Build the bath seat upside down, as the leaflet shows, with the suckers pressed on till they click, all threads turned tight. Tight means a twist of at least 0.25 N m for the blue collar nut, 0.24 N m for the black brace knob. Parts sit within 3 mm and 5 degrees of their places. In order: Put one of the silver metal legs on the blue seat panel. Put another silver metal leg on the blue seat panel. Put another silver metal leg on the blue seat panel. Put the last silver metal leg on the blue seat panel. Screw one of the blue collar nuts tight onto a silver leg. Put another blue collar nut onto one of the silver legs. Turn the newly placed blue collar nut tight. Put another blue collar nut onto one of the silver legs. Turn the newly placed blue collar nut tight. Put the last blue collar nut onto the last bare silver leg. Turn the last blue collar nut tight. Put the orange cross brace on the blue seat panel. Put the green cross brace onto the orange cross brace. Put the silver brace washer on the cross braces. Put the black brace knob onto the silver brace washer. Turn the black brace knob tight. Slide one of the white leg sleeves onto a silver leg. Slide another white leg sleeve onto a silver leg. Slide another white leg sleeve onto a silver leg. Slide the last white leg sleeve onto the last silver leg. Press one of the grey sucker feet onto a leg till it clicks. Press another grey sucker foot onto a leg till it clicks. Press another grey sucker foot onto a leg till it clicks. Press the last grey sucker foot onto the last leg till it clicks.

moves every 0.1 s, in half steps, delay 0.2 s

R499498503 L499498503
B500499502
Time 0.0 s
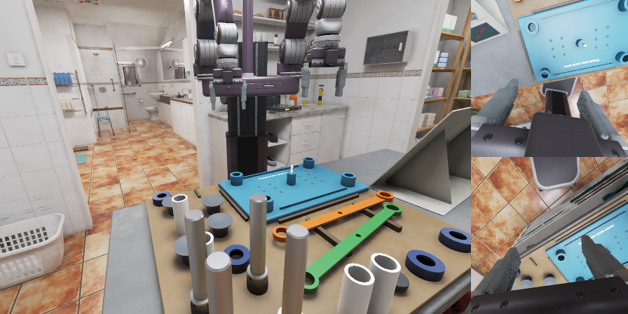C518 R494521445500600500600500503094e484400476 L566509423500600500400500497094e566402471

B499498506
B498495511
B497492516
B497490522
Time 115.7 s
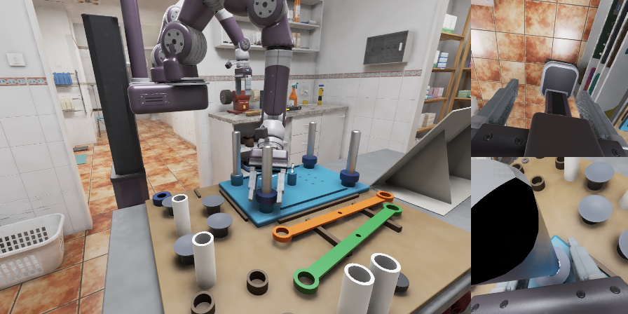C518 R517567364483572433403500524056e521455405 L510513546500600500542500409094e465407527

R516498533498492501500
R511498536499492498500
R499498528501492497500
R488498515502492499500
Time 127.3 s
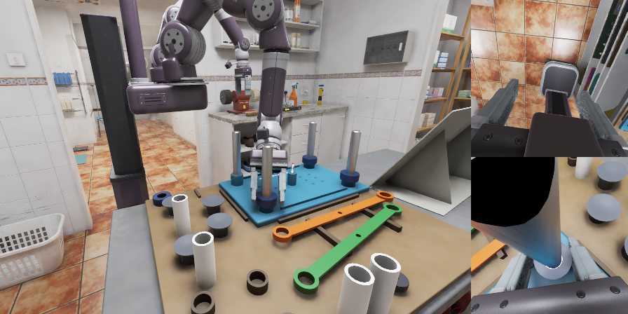C518 R519568367490572431401499514057e520457408 L510513546500600500542500409094e466407527

R484496514
R481498494
R488498479
R496500482
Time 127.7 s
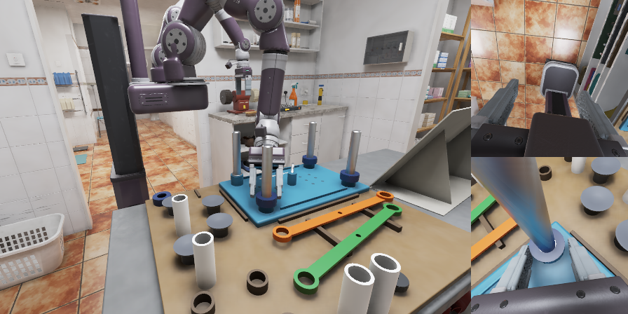C518 R518567371491572431401500513057e521456413 L511513546500600500542500409094e466407527

R504500492
hold
R500498500
hold
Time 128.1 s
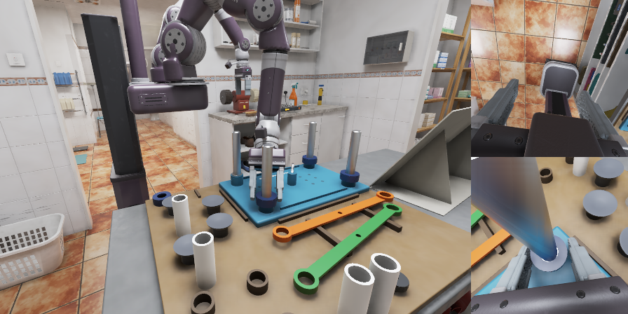C518 R518568368490572431401500514056e520456410 L510513546500600500542500409094e465407527

hold
R498498501500500500460
R498498501500500500460
R498498501500500500490
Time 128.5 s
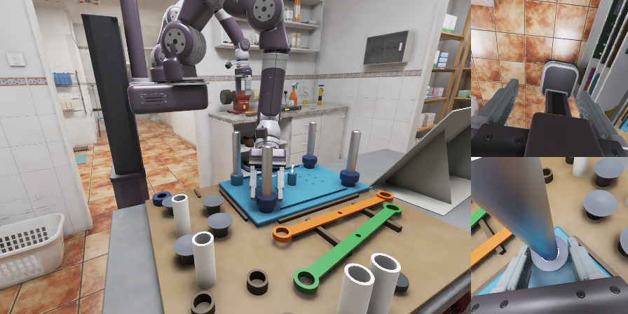C518 R518568368490572431401500514054e520456410 L511513546500600500542500409094e466407527

R498498501500500500490
R498498501500500500490
R498498501500504500500
R498498501500508500500
R498498501500512500500
R498498501500514500500
hold
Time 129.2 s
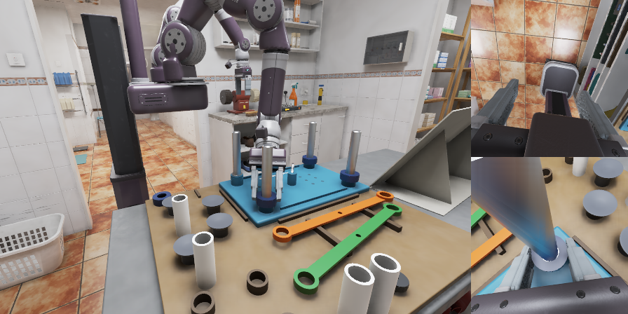C518 R518568368489572431401500515050e521456410 L510513546500600500542500409094e466407527

hold
R498498501500500500500
hold
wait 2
R498498501500500500522
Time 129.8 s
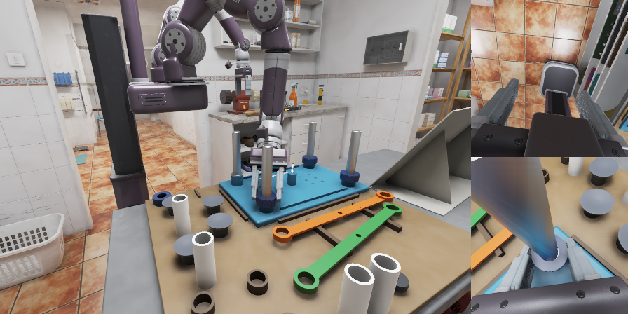C518 R518568368487572431402500518050e521456410 L511513546500600500542500409094e466407527

hold
hold
hold
hold
R498486511500504500500
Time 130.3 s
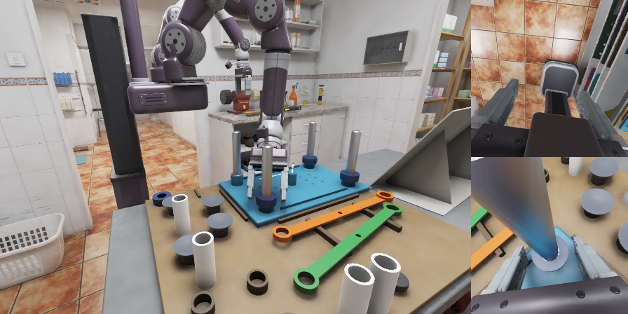C518 R518568368487572431402500518072e521456410 L511513546500600500542500409094e466407527

R501470525500506500500
R506446540
R505426549
R503410537500504500500
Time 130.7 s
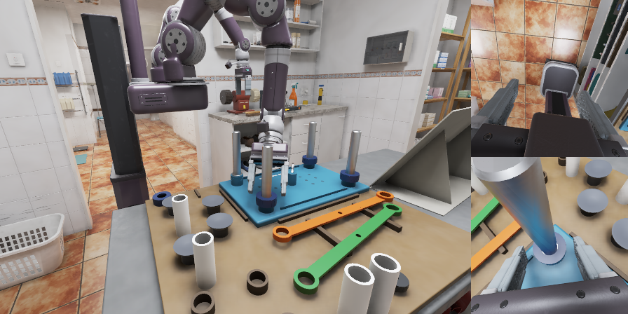C518 R519563372485572432402500521072e522453412 L511513546500600500542500409094e466407527

R496400518500508500500
R489396506503512501500
R479396501503518501500
R449424501501526502500
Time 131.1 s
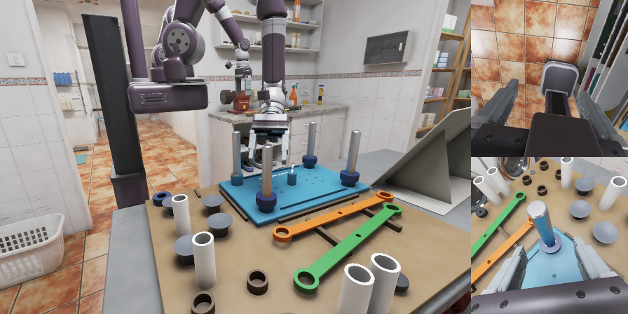C518 R520543379484572433403500524072e517436419 L510513546500600500542500409094e466407527

R417462505498532501500
R400500506500536500500
R398528507501542502500
R403542507501546502500
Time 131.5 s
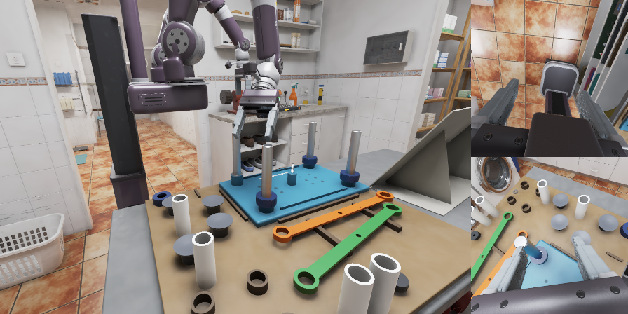C518 R508531380472573438409501542072e508421419 L510513546500600500542500409094e466407527

R408548510502550499500
R410548511502554499500
R415544512502556499500
R419542512501556497500
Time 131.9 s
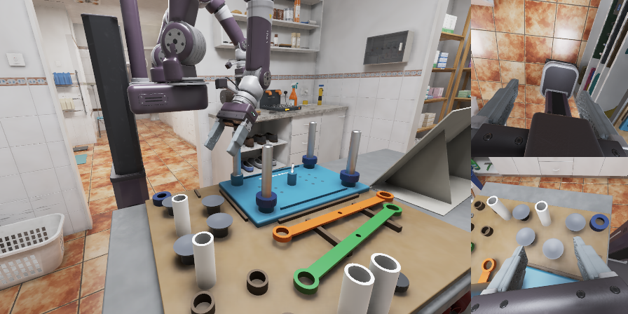C518 R487540382452574452430500571072e509427413 L511513546500600500542500409094e466407527

R424540513501558497500
R428540513503560497500
R433538514501560496500
R435536515499560496500
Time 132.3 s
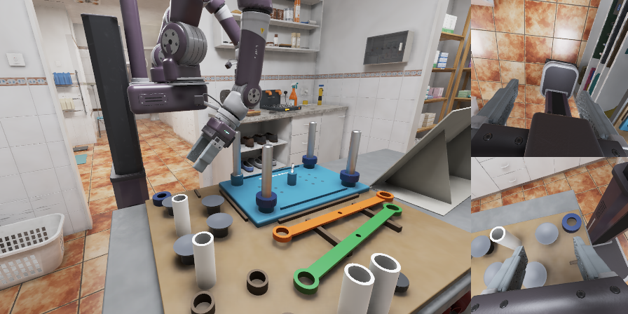C518 R470550384437575478467500594072e508436399 L510513546500600500542500409094e466407527

R439534514499560496500
R443534512501562496500
R446532511499562498500
R453532511499560498500
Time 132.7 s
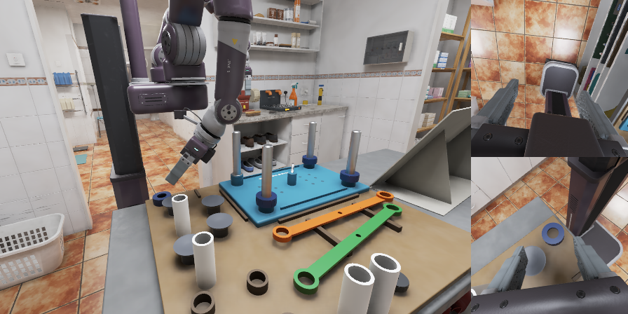C518 R456559387436576509513500599072e498444381 L511513546500600500542500409094e466407527

R459532510499556496500
R473528508497546499500
R487522505498532501500
R496514501497516499500
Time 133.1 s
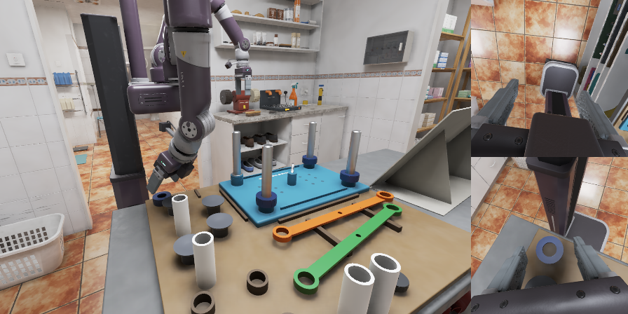C518 R446566390448578535555499584072e479451368 L510513546500600500542500409094e466407527

hold
hold
hold
R494512502501498502500
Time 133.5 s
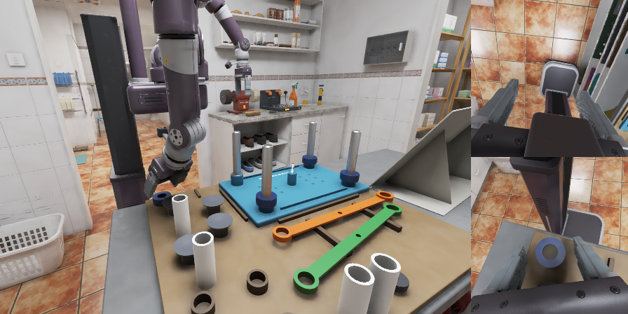C518 R445569390452578540564500577072e474454364 L510513546500600500542500409094e466407527

R492528503501496502500
R494532502500496500500
R496528499
R498518501
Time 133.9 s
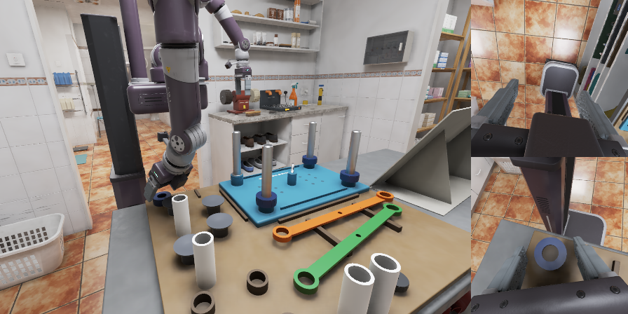C518 R444573390451577539562500578072e474457364 L510513546500600500542500409094e466407527

R498510501
hold
hold
hold
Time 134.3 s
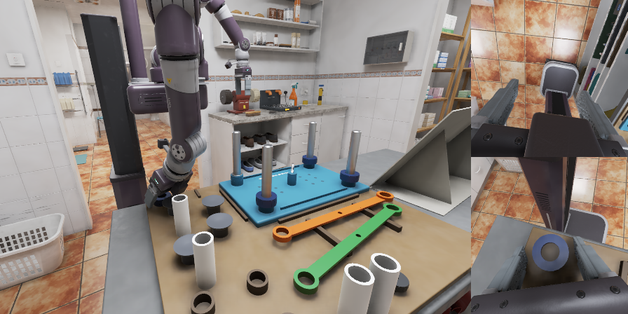C518 R444577390450577539562500579072e474462364 L510513546500600500542500409094e466407527

R501500502
R501500502500498500460
R498498501500498500460
R498498501500500500460
R498500501500500500490
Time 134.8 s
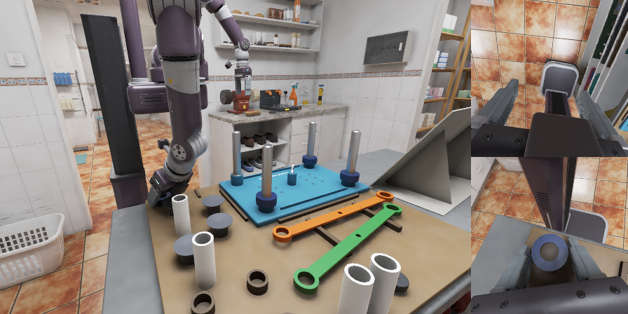C518 R444577390450577539561500579051e474462364 L510513546500600500542500409094e466407527

R500496500500502500490
R501478502500504500490
R506458504500510500500
R522438509500526500500
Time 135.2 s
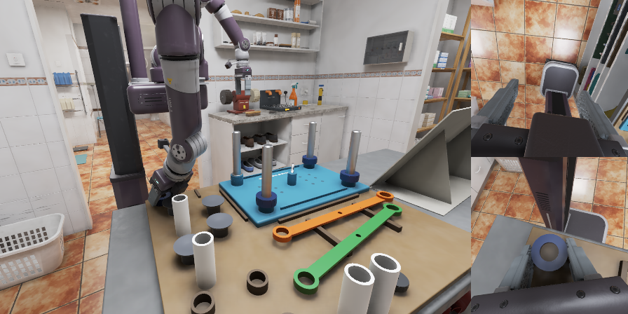C518 R444576390451577539562500578051e474462363 L510513546500600500542500409094e466407527

R540424511500542500500
R558422513500548500500
R569426513502550499500
R577430513504552499500
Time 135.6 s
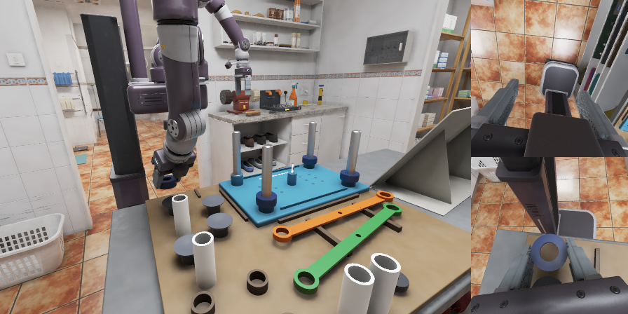C518 R451562391460578548578501563051e474449364 L510513546500600500542500409094e466407527

R579432514504552499500
R581434513501552497500
R581434511501552497500
R581432511503554497500
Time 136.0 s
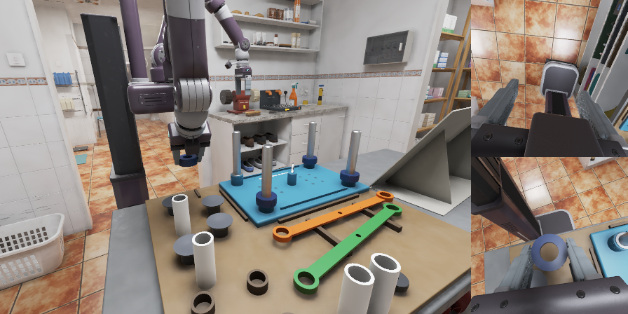C518 R468547394479578559595502531051e477434368 L510513546500600500542500409094e466407527

R580432509503552497500
R579436508501550497500
R573440508501548497500
R556452507503538497500
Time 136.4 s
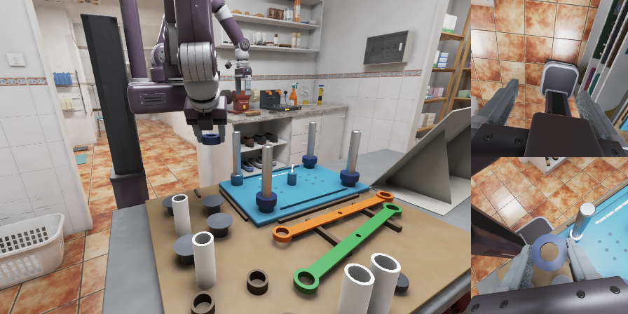C518 R485533396503578562600501494051e478422376 L510513546500600500542500409094e466407527

R537466504503526497500e499476515 Le500502500
R520482501
hold
hold
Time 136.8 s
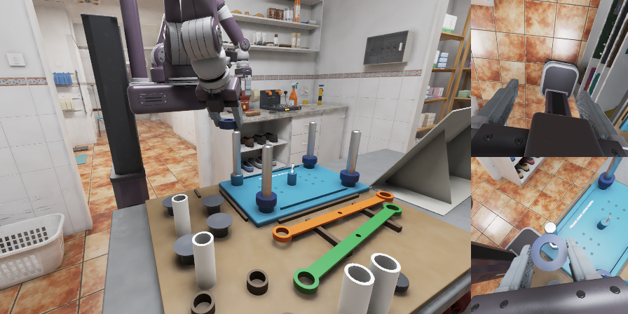C518 R496524397518578560595500470051e478413383 L510513546500600500542500409094e466407527

R498498501
hold
R498498501
R502502510
R506508530
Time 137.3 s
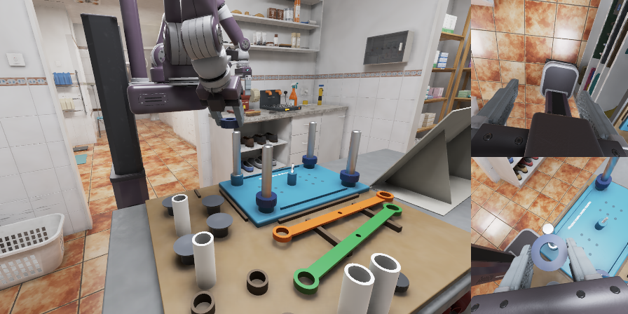C518 R497524396519577560595500470051e478413383 L510513546500600500542500409094e466407527

R511512547498502501500
R514514557
R511518547
R503520526499500498500
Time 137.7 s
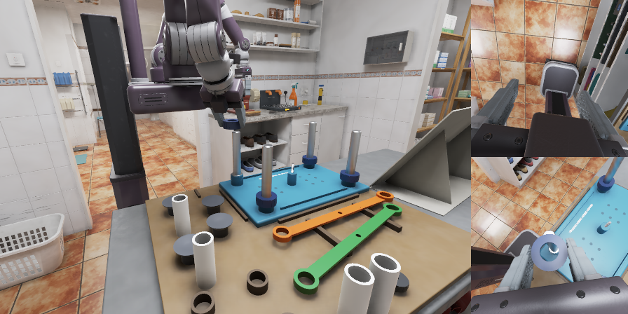C518 R498526402519578560595501470051e480413385 L510513546500600500542500409094e465407527

R501522508
R500524500
R498524501
R498524501
